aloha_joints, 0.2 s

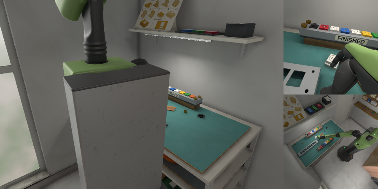R joints 30 38 59 -62 87, 590 -590 890, 44 -1 -90, 0 -100 2, 38, tips 15 10 124, 15 83 126, 6 44 74, -10 40 66. Torso joints 736. Base. Camera -480 172 1483, 78 -49 -40, -53 -85 1
[0.520, 0.661, 1.025, -1.075, 1.523, 0.40, 0.015, 0.010, 0.124, 0.015, 0.083, 0.126, 0.006, 0.044, 0.074, -0.010, 0.040, 0.066, 0.736, 0.000, 0.000, 0.000]

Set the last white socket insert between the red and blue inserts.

[0.514, 0.663, 1.033, -1.079, 1.528, 0.40, 0.015, 0.010, 0.124, 0.015, 0.083, 0.126, 0.006, 0.044, 0.074, -0.010, 0.040, 0.066, 0.736, 0.048, -0.002, -0.073]
